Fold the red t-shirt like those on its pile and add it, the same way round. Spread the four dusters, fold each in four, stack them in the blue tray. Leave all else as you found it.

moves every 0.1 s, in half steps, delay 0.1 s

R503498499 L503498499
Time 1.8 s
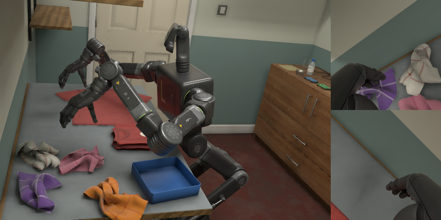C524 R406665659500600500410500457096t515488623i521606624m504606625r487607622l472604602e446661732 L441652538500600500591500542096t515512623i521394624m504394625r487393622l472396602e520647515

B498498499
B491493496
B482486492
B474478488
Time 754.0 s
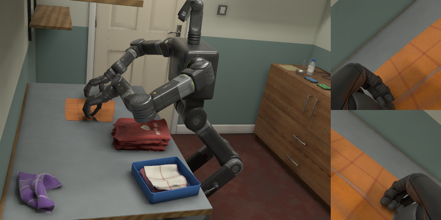C524 R425694697484598489407481468034t515523625i521571625m504571625r488572621l472574609e477638786 L433694642486599502598513514000t516457622i521443625m505443624r487448622l472445609e497646572

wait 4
Rt501499499
R503500499
R501502498
hold
R499500497
R497500498t501500501
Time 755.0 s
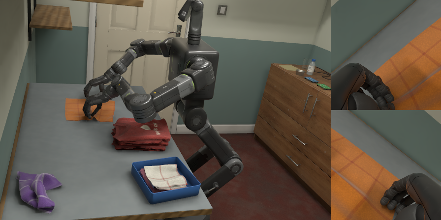C524 R424695697484598489407481468035t515522623i521571625m504571625r488572621l472574609e477638785 L433694642486599502598513514000t516457622i521443625m505443624r487448622l472445609e497646572

R495500497
R493500496
R492502498
R492502498t502504500
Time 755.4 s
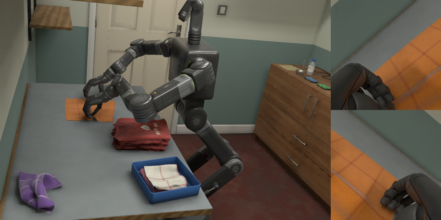C524 R423694697484598489407481468038t515518625i521571625m504571625r488572621l472574609e476638785 L433694642486599502598513514000t516457622i521443625m505443624r487448622l472445609e497646572

R492500498
R490500497t501506500
R490500497t501506500
R493498496
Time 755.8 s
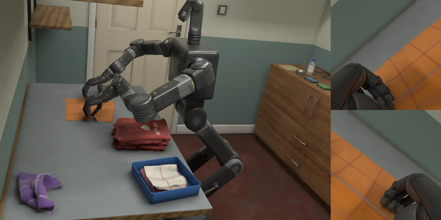C524 R422694697484598489407482468035t516521625i521571625m504571625r488572621l472574609e476638784 L433694642486599502598513514000t516457622i521443625m505443624r487448622l472445609e497646572

R495498497t500505499
R495498497
R497498498
Rt499498500 L503498499
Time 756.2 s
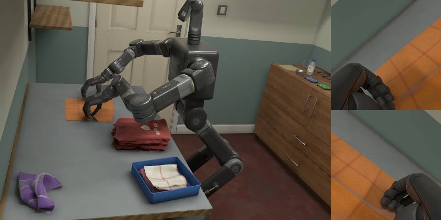C524 R420695696484598489407481468031t516526624i521571625m504571625r488572621l472574609e475638784 L433694642486599502598513514000t516457622i521443625m505443624r487448622l472445609e497646572

Rt499497500
Rt499497500
hold
R501498498501502498500
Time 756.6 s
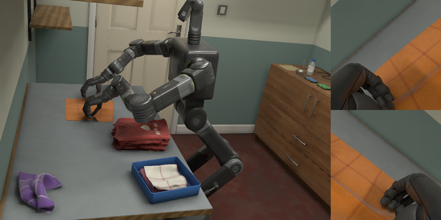C524 R420695696484598489407481468033t515523624i521571625m504571625r488572621l472574609e475638784 L433694642486599502598513514000t516457622i521443625m505443624r487448622l472445609e497646572

R501500498504502493500
R498500499504500489500
R498500499505500487500
R499500497505500487500
